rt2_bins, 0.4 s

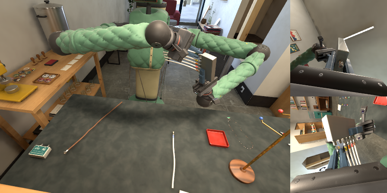R 647 281 1171, -39 81 -43, 29 -33 -90, 7. L 683 324 1120, 18 -32 93, -59 72 36, 22. Camera 1231 132 1407, -75 -8 -65, -14 99 3

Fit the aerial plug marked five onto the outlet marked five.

0 128 128 128 128 128 128 254 128 128 128 128 128 128 255
